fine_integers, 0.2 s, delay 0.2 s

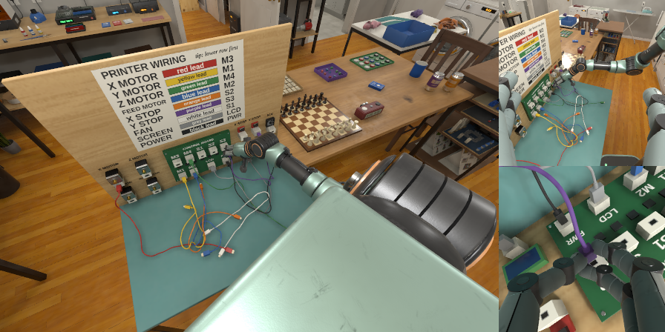R 592 -406 176, 71 5 -71, 44 76 49, 0, tips 0 -3 142, 12 17 149, -12 2 142. L 430 127 654, 0 -96 -29, -100 0 0, 126, tips 0 75 145, 12 -74 147, -12 -74 147. Base. Camera 107 -52 847, 45 -42 -78, -68 -73 0
59184,-40636,17623,8117,22519,4023,0,0,-311,14185,1151,1724,14885,-1152,230,14207,42982,12721,65442,14233,-14212,10534,12610,0,7511,14546,1151,-7406,14654,-1151,-7406,14654,0,0,0

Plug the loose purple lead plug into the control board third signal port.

59353,-40721,17513,8128,22524,4019,0,0,1748,12861,1152,-1472,13273,-1152,-220,13967,43104,12732,65400,14235,-14197,10521,12610,0,7515,14544,1152,-7409,14652,-1152,-7410,14652,-2,1,-2
